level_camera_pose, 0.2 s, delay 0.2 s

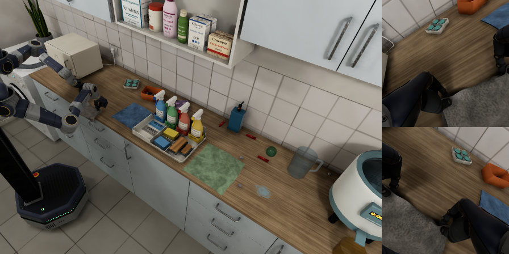R -594 1168 1346, -29 95 -14, 55 28 79, 0, tips 11 37 124, 21 49 125, 6 45 63, -10 43 56, -22 42 51. L -727 1166 1448, -2 95 -31, -55 -27 -79, 0, tips 15 -37 125, 16 -53 126, 6 -45 63, -10 -43 56, -22 -42 51. Base. Camera 1197, 5 70 72, 100 -7 0
R352792586471595486555528579000t500500500i500500500m500500500r500500500l500500500 L318792612498595469445473421000t500500500i500500500m500500500r500500500l500500500 B500500500

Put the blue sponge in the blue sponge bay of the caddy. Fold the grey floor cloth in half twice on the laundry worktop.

R360792599471594485555530578000t505513496i498488495m500500501 L327792625496594467445471422000t501483494i503516494l501501501
